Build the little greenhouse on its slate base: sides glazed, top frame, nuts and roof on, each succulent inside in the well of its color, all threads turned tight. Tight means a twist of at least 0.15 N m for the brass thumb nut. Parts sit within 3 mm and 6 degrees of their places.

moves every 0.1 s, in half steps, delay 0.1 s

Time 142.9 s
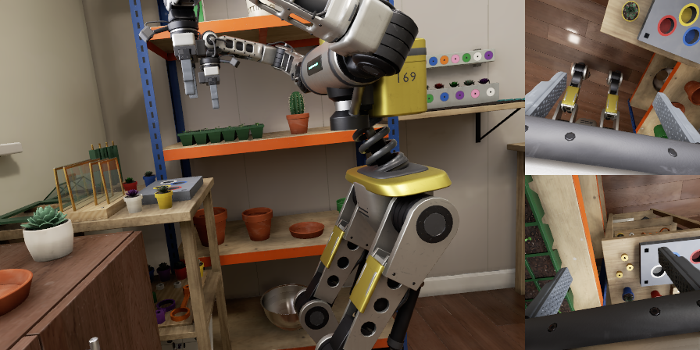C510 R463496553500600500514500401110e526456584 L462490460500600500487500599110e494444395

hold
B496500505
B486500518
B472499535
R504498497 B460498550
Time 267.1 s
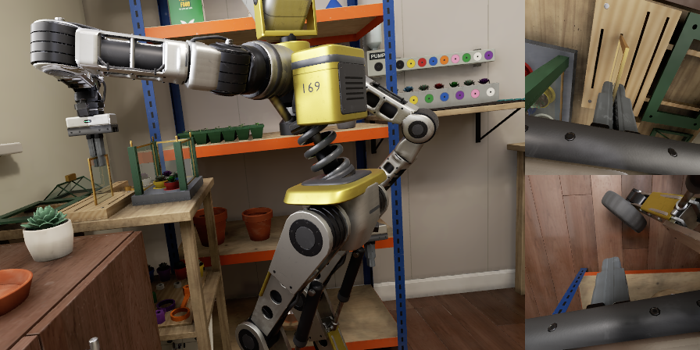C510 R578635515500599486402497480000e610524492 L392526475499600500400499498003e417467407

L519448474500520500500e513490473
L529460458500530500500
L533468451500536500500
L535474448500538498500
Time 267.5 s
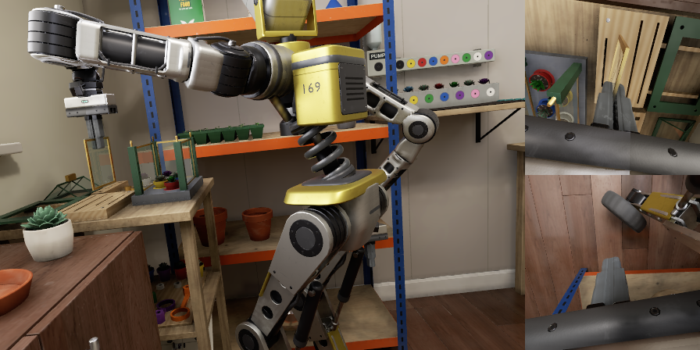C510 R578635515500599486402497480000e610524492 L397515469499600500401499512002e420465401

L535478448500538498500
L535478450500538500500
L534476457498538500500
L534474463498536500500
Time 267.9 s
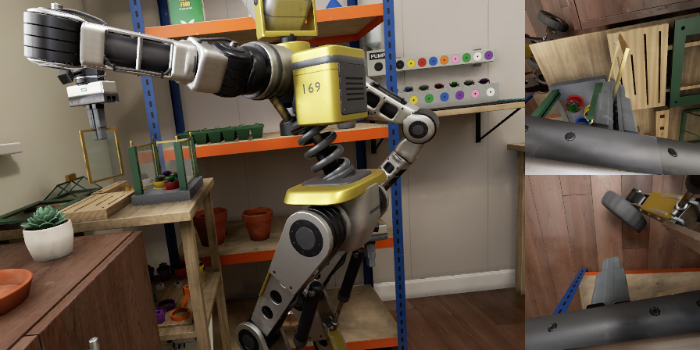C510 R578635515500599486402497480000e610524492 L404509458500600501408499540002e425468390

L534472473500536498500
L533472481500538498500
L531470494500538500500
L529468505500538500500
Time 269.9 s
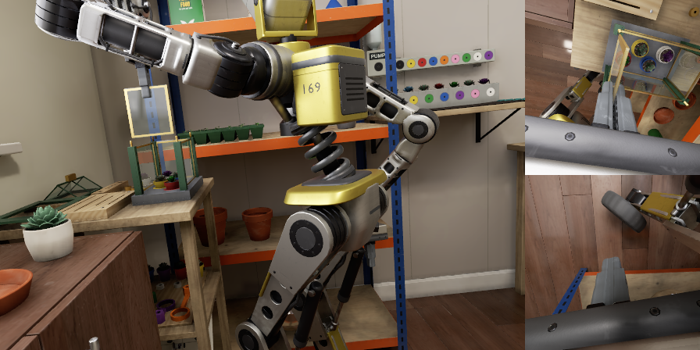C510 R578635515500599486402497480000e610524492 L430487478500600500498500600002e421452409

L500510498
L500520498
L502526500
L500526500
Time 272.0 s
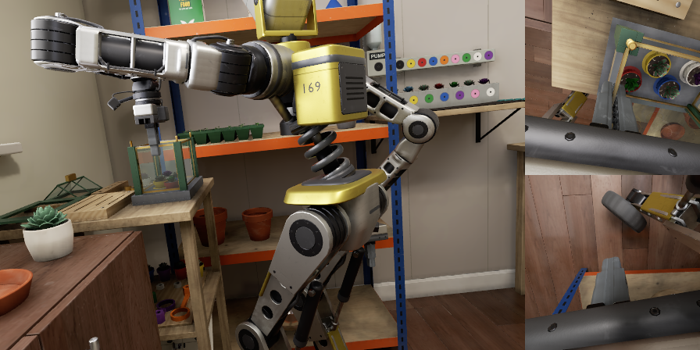C510 R578635515500599486402497480000e610524492 L430525478500600500498500600016e417466407

hold
hold
hold
L500474500
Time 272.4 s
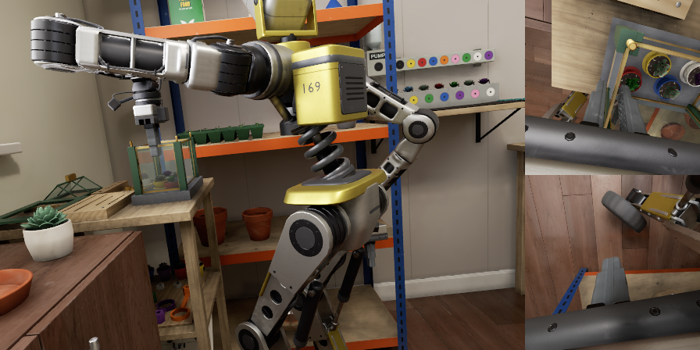C510 R578635515500599486402497480000e610524492 L430525478500600500498500600016e417466407

L498446498
L483428495e510472490
L463426487500500500505
L435446478
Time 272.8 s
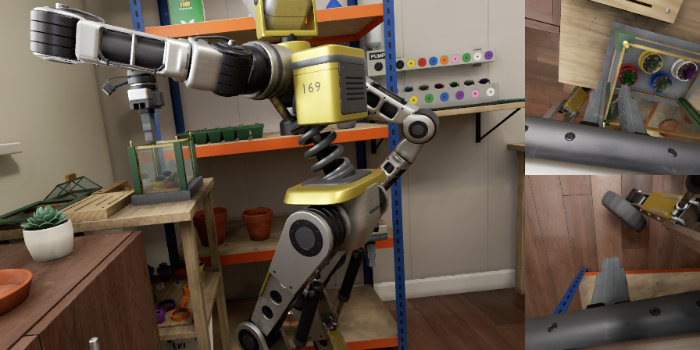C510 R578635515500599486402497480000e610524492 L427513477500600500498500600016e418463406

L415472472500500500503
L404486468
L404492468498502500503
L404496468
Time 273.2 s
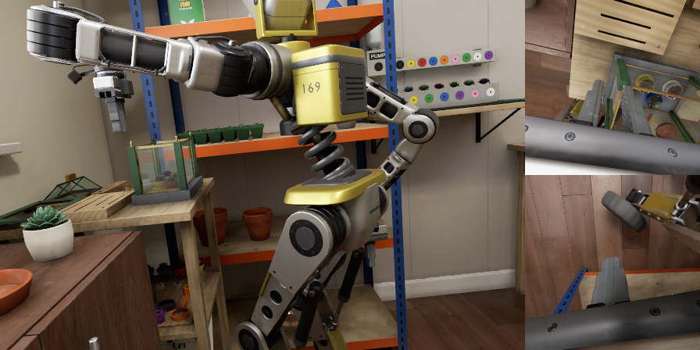C510 R578635515500599486402497480000e610524492 L411507472500600501498499600024e420464401

L404500468500500500504
L402500468e499496504
L402502468498500502503
L404506470
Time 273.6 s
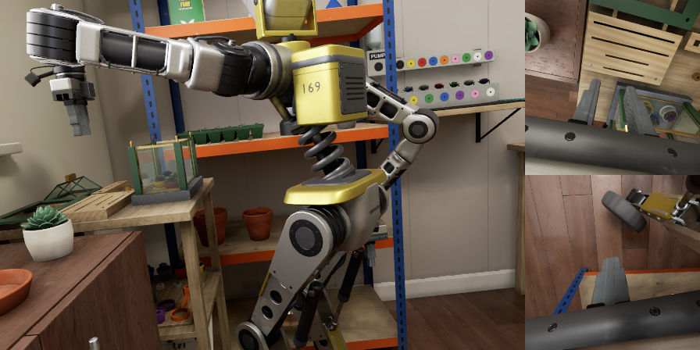C510 R578635515500599486402497480000e610524492 L387506464501600500498500600034e420465400

L406514469500500502503
L409530471
L415546474
L424564476
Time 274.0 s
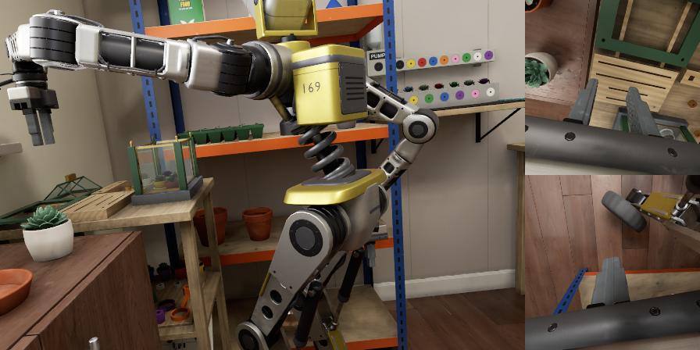C510 R578635515500599486402497480000e610524492 L368511457501600500498500600037e418466405

L435576480498500502504
L444584484
L450588485
L457588488
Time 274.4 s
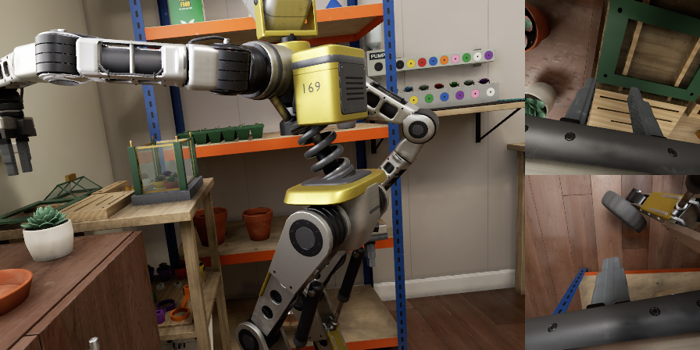C510 R578635515500599486402497480000e610524492 L354527452501600500498500600041e415471412

L466584490
L479570496
L490554500
L498530500
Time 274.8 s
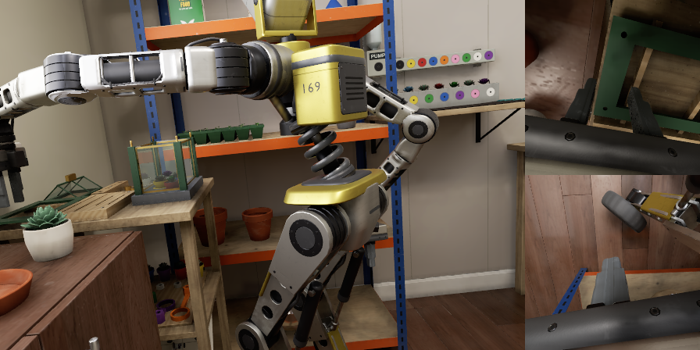C510 R578635515500599486402497480000e610524492 L348544450500600500498500600041e413479419

L500510500
hold
hold
L500518500
L502538500
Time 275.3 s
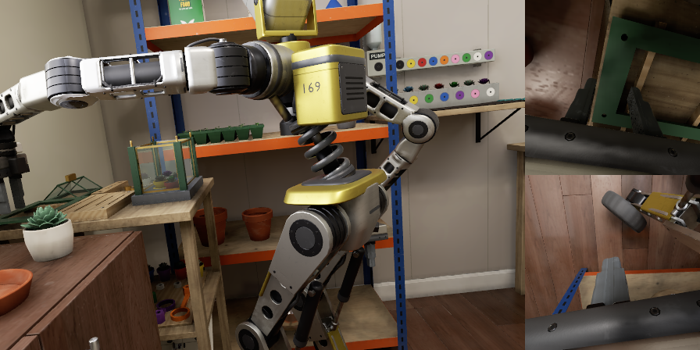C510 R578635515500599486402497480000e610524492 L348547450500600500498500600041e412481420

L502546502
L500540502
L500524500
hold
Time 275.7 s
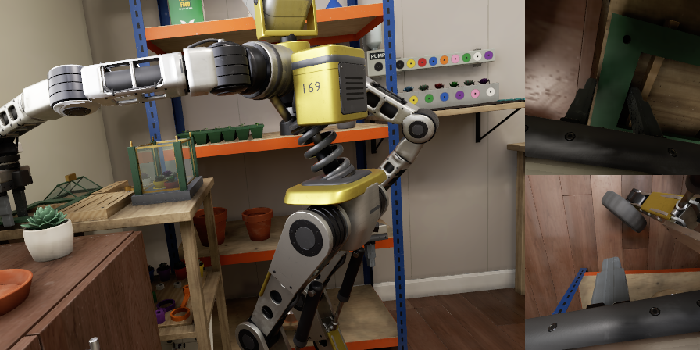C510 R578635515500599486402497480000e610524492 L348554450500600500498500600041e412485422

hold
L500498500500500500482
hold
hold
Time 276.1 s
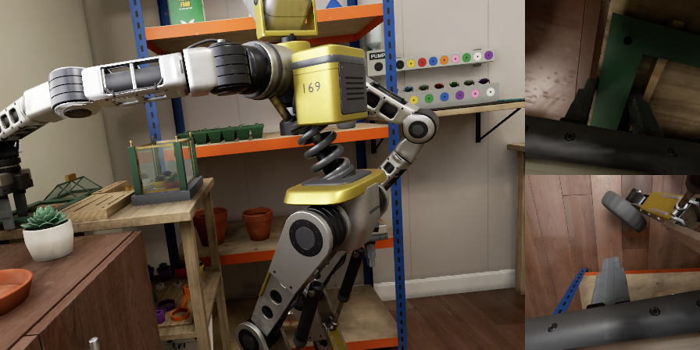C510 R578635515500599486402497480000e610524492 L348556450500600500498500600040e412486422

hold
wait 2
L500478500
L502452502
Re500500500 L511430506e503458475
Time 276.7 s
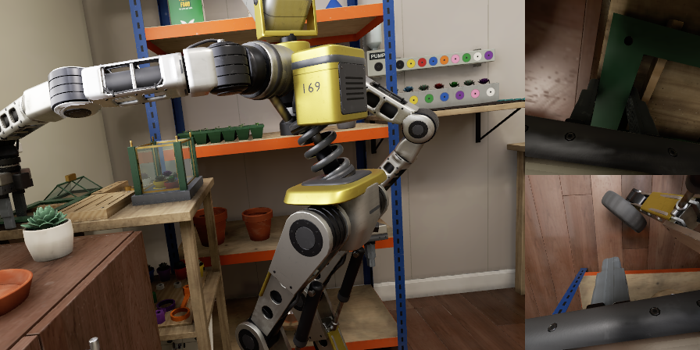C510 R578635515500599486402497480000e610524492 L348556450500600499498501600035e412485421

L522416510
L535408512
L543406514
L548408517
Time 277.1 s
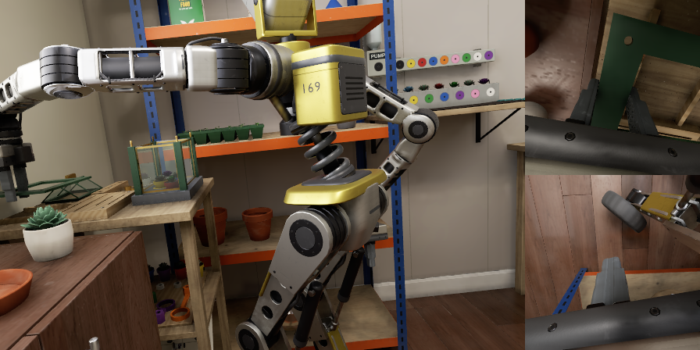C510 R578635515500599486402497480000e610524492 L352538452500600499498501600035e414476414

L553410520
L563418522
L574430524
L585450528
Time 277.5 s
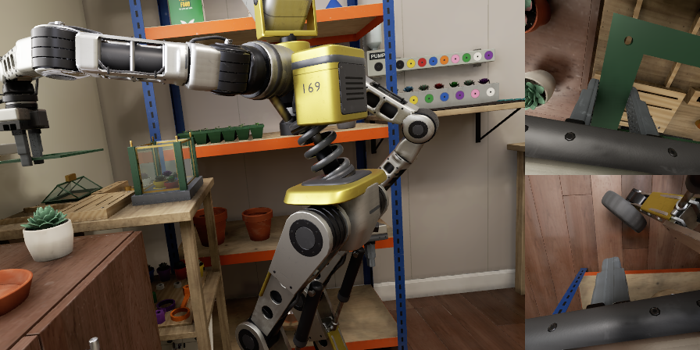C510 R578635515500599486402497480000e610524492 L364519456499600499498501600035e417469407

L592468533
L598484534e512496475
L601494536e510494480
L601500536e506496489
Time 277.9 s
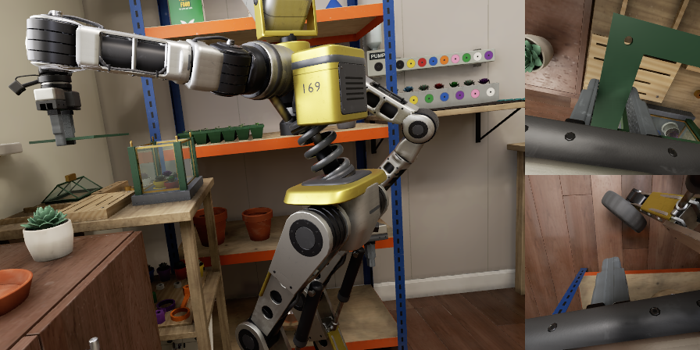C510 R578635515500599486402497480000e610524492 L384511462499600499498501600035e420467401

L601500538e503496495
L601496538e500492502
L601490536e498488511
L599482536e496482519
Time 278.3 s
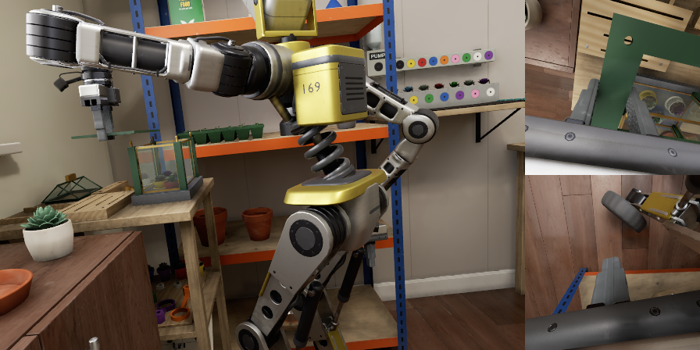C510 R578635515500599486402497480000e610524492 L406511469499600499498501600035e420465400

L594478535e495478525
L579492530e494482523
L561514523e494492522
L533530514e496500511
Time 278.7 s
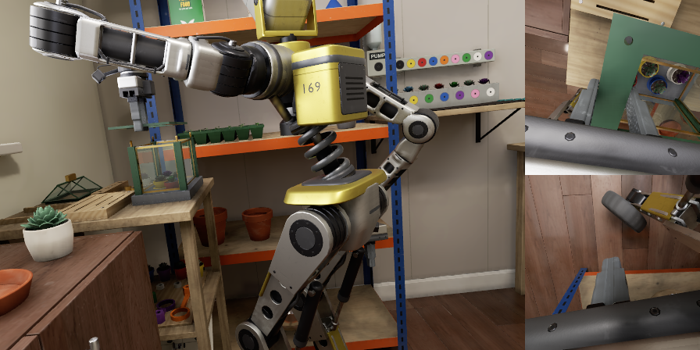C510 R578635515500599486402497480000e610524492 L425508476499600499498501600035e419461405

L511534506e496510501
L502522502
hold
hold
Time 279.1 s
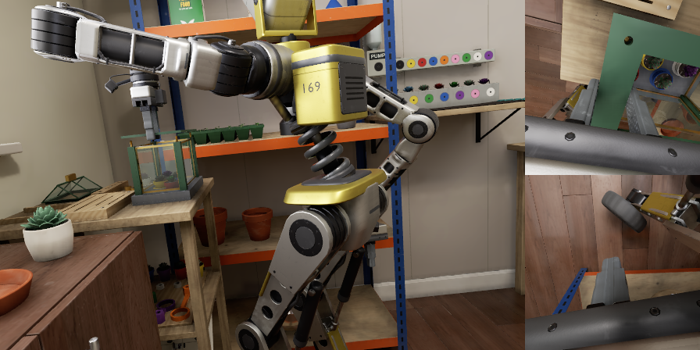C510 R578635515500599486402497480000e610524492 L430514478500600499498501600035e418462407

hold
L498504500504500501500
L498510500506500501500
L500512500
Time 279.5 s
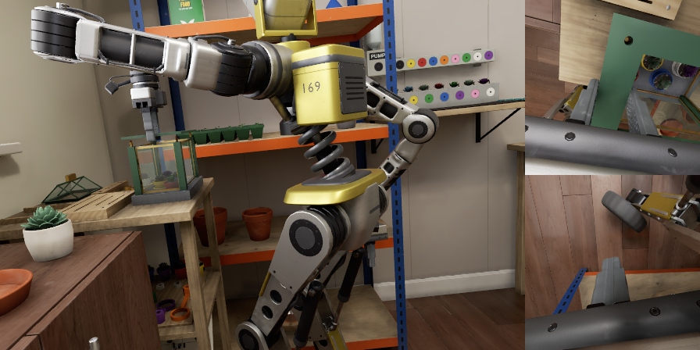C510 R578635515500599486402497480000e610524492 L430515478500600500498500600035e418462407

L500510502
L500506502
hold
hold
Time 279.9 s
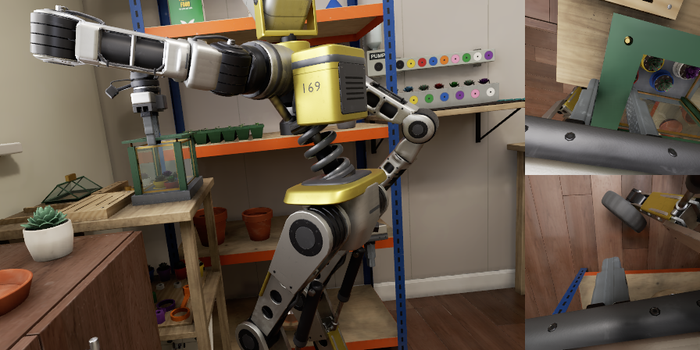C510 R578635515500599486402497480000e610524492 L430517478500600501498499600035e418464406

hold
L500508500
L500518500
L500514500
hold
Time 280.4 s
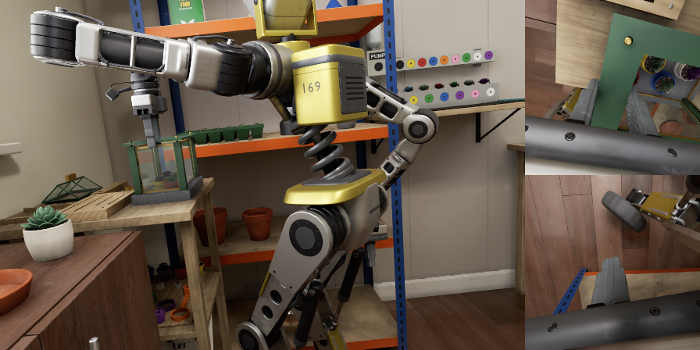C510 R578635515500599486402497480000e610524492 L429520478500600501498499600035e418465406

hold
hold
L500502500500500500514
hold
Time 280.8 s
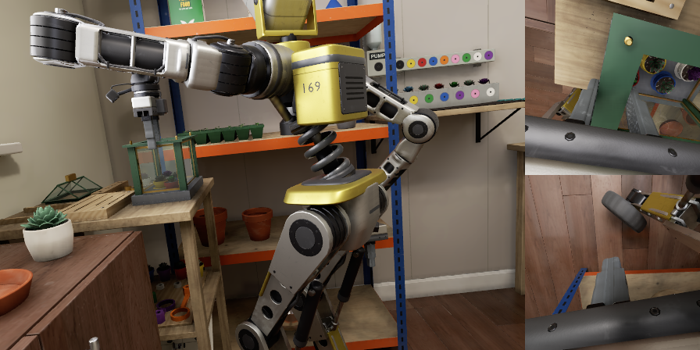C510 R578635515500599486402497480000e610524492 L429520478500600501498499600035e418465406

hold
hold
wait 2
L500472500
L498446502500496500500
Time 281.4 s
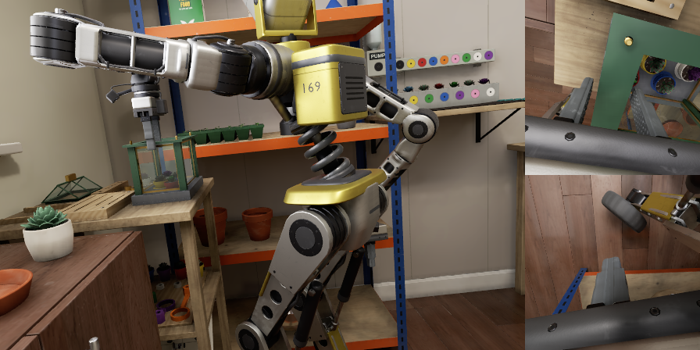C510 R578635515500599486402497480000e610524492 L429520478500600501498499600049e418465406

L489442516500486500500
L477456531500474500497
L473478538500466500500e497476535
L471496538500464500500
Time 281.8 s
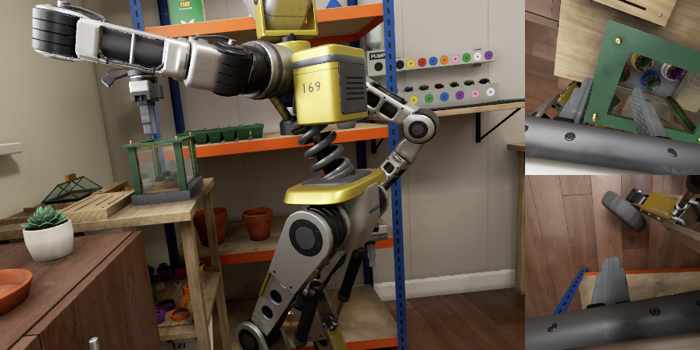C510 R578635515500599486402497480000e610524492 L427509481500600501488499599049e418461409

L469502539500464500500
L469506541500464500500
L469506541500462500500
L469506541500462500497
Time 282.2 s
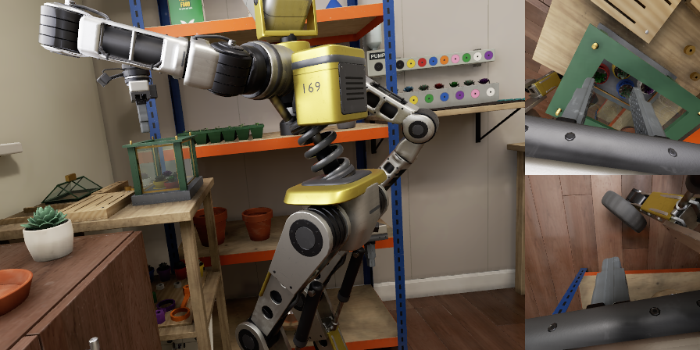C510 R578635515500599486402497480000e610524492 L420509490500600501461499592046e416458418

L469506541500464500500
L469504541500464500500
L469504541500464502500
L471506540500464502500e501492538
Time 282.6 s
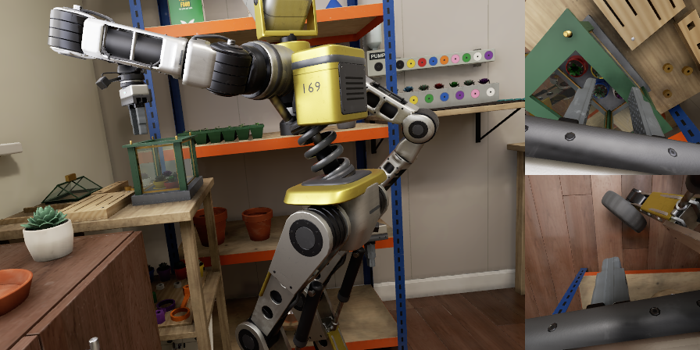C510 R578635515500599486402497480000e610524492 L414510499500600500437500577043e416457427

L471506538502464500500e504490540
L469504539502464500496e502498542
L469504541500464500500
L469504541500464500500
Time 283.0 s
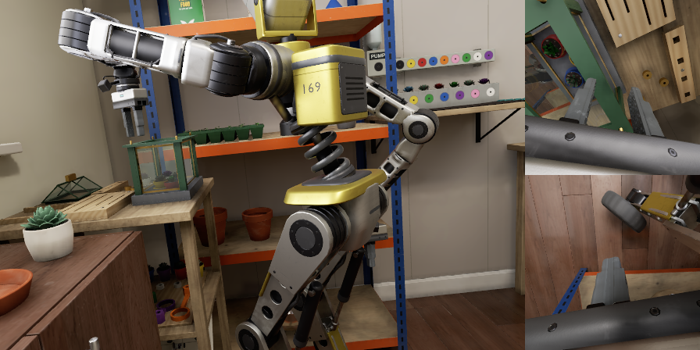C510 R578635515500599486402497480000e610524492 L407511507500600500418500557039e416456436

L469506541500464502500
L469508539500464502500
L471514540500464500500
L471522540500464500497
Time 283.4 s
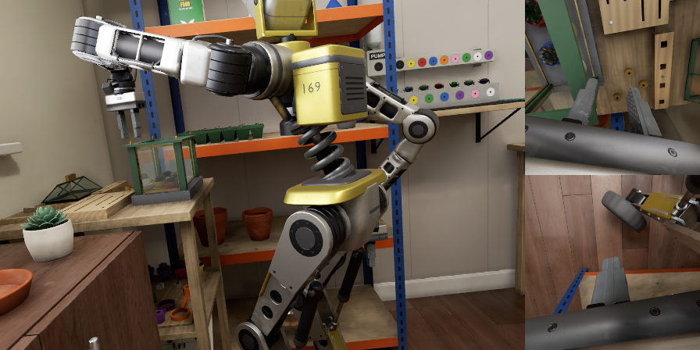C510 R578635515500599486402497480000e610524492 L400513516500600500405500532039e417458446

L469536541500464502500
L471552538500466502500
L477576529500474500500
L485594519500482500500
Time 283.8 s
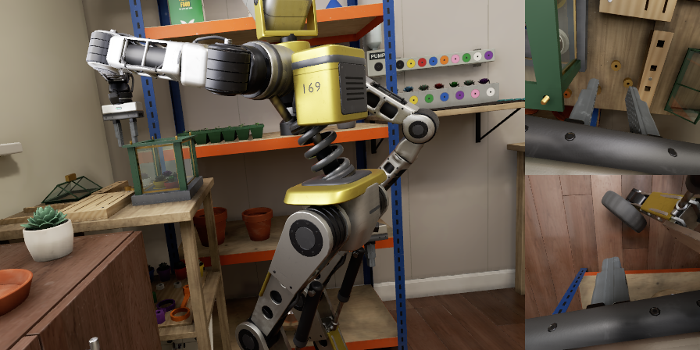C510 R578635515500599486402497480000e610524492 L394519524500600500400500509036e419463457

L491602508
L498598502502498502500
L500582500
L500560500
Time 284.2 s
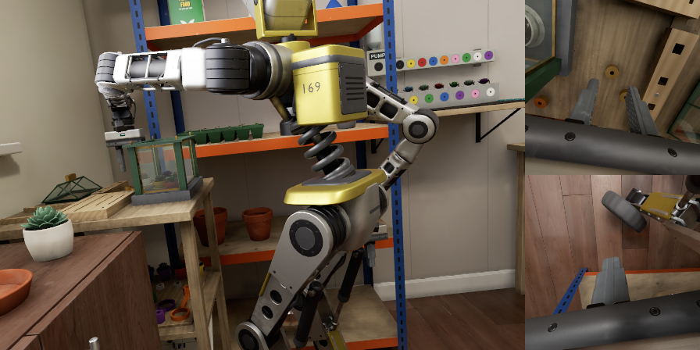C510 R578635515500599486402497480000e610524492 L392539527500600499400500498036e418474462

L500532500
L500510500
hold
hold
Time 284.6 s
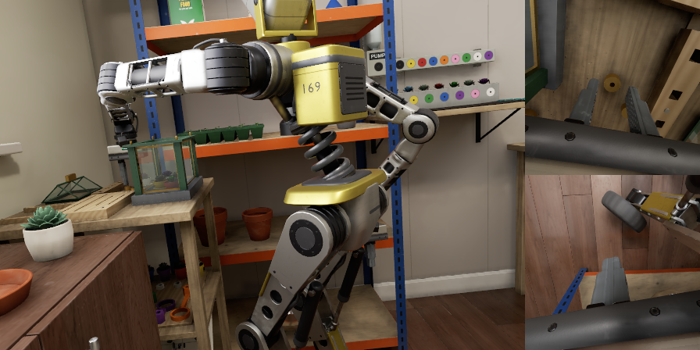C510 R578635515500599486402497480000e610524492 L392550527500600500400500498036e418478462

L500514500
L500528500
L500534500
L500530500
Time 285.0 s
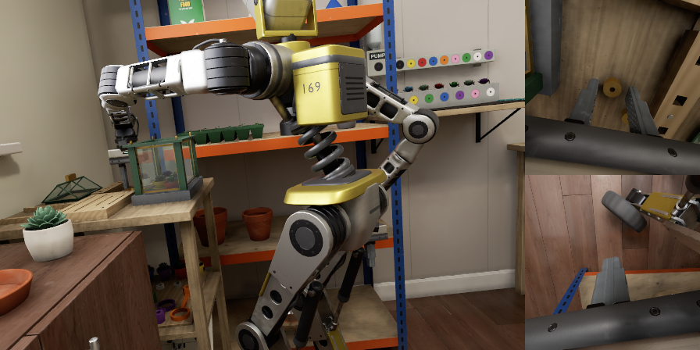C510 R578635515500599486402497480000e610524492 L392554527500600500400500497036e419480463

L500518500
hold
hold
L500504500500500500475
hold
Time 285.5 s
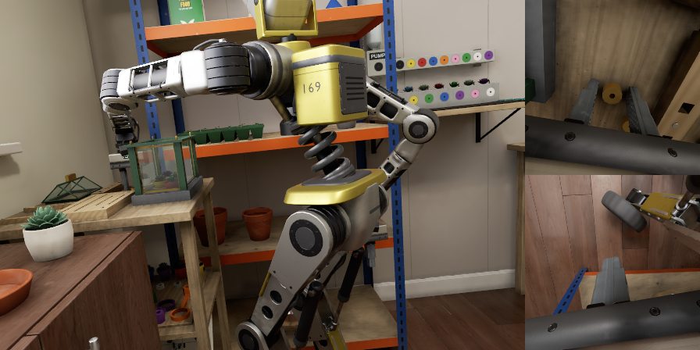C510 R578635515500599486402497480000e610524492 L392557527500600500400500498036e419482463

hold
hold
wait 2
Re500500502 L500480498e500482500
L497456496500496500500
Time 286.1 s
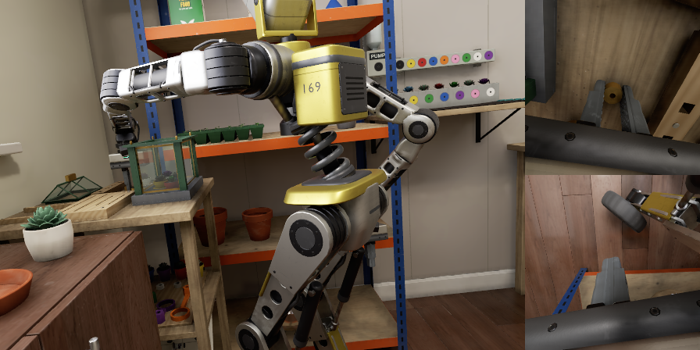C510 R578635515500599486402497480000e610524492 L392557527500600500400500498020e419482463

L493432485500486500500
L492422469500476500500
L488416461500468500500
L488416458500466498500
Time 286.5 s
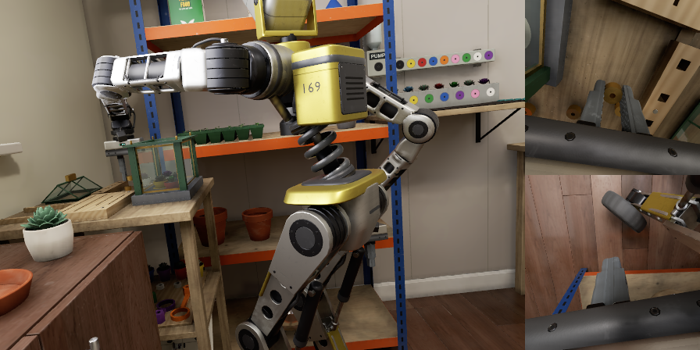C510 R578635515500599486402497480000e610524492 L391544524499600500401499488020e417473458

L488416458500464498500
L488416458500464500500
L489418455498464500500
L493422454498464498500
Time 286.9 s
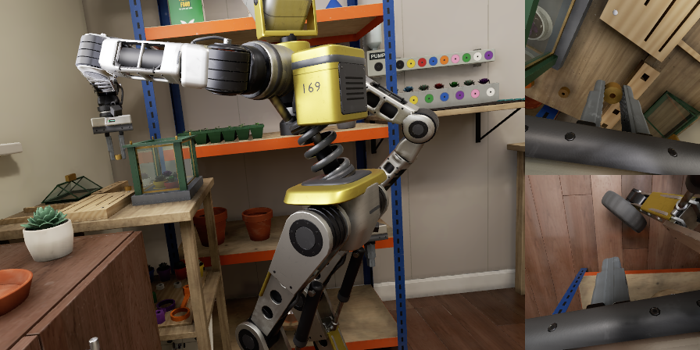C510 R578635515500599486402497480000e610524492 L388528516500600500406500465020e416464448

L504434456500464498500
L518450454500464500500e505464450
L533466451498464500500
L547480450500464500500
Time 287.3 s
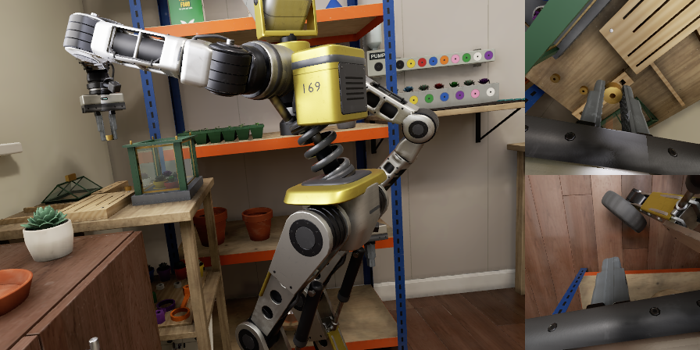C510 R578635515500599486402497480000e610524492 L389511505500600500422500438020e416456438

L558492450500464500500
L563498449500464498500
L565500449500464498500
L565500449500464498500
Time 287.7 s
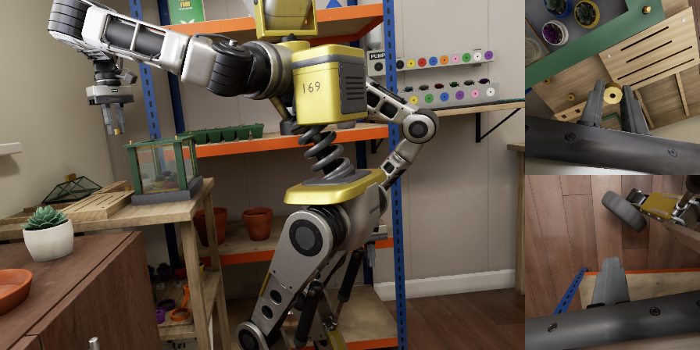C510 R578635515500599486402497480000e610524492 L401508494500600500441500419020e418452423

L567500448498464500500e516492444
L567500448498464500500e518492448
L568500450500464498500
L566500451500464498500
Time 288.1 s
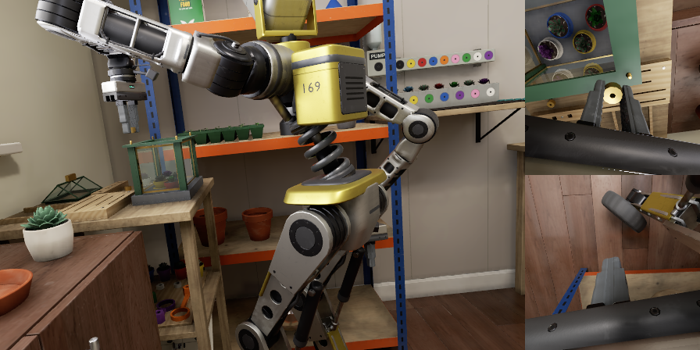C510 R578635515500599486402497480000e610524492 L415508482499600500465499406020e421451410

L565500459500464498500
L566500471500464498500
L563500490500464500500
L561500509500464500500
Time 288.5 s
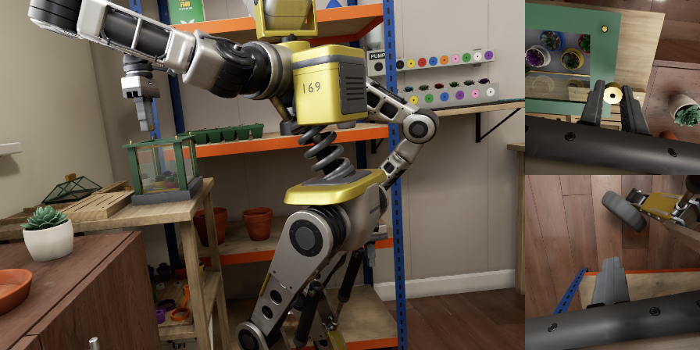C510 R578635515500599486402497480000e610524492 L428508474500600500488500401020e424453402

L560500527500464498500e504458542
L558502536500466498500
L545510530500474500500
L527520521500478500500
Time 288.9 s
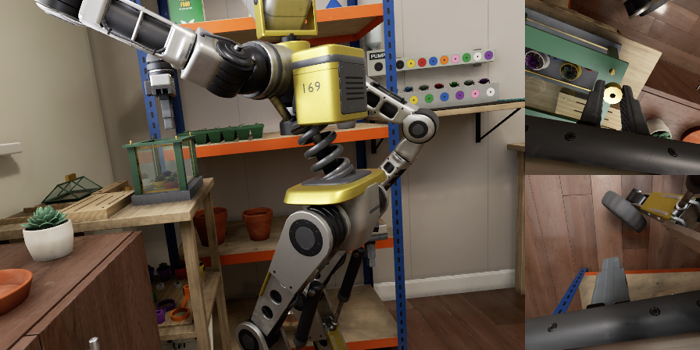C510 R578635515500599486402497480000e610524492 L443508478500600500518500402020e425445409

L512516510500460500500
L503506504500436500500
L500498500502426500500
L500498500502430500500
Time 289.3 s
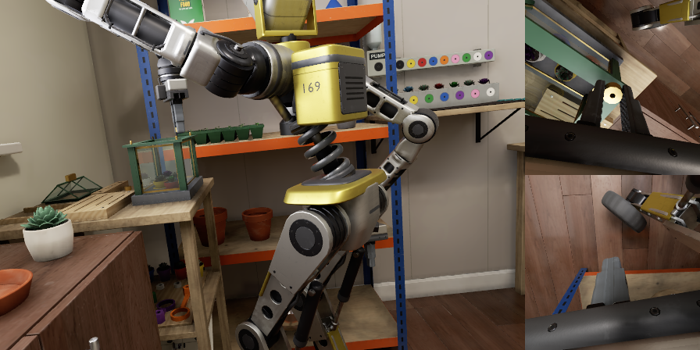C510 R578635515500599486402497480000e610524492 L447511481500600499548500412020e425442414

L500500500500456500500e510486500
L500500500500484500500
hold
hold
